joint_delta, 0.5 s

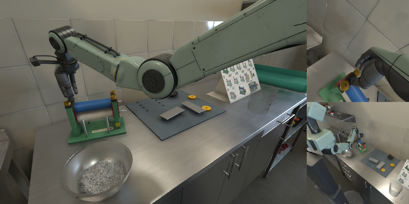R joints -12 52 58 -15 -77 24, 867 133 189, 0 0 -100, 97 -23 0, 40, tips 20 26 149, 27 85 150, 5 86 150, -16 86 146. Torso joints 750. Base. Camera 209 378 448, 55 -71 -45, -79 -61 -2

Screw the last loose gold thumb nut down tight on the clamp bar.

R570515468782527052499t500500500i500501500 B500500500
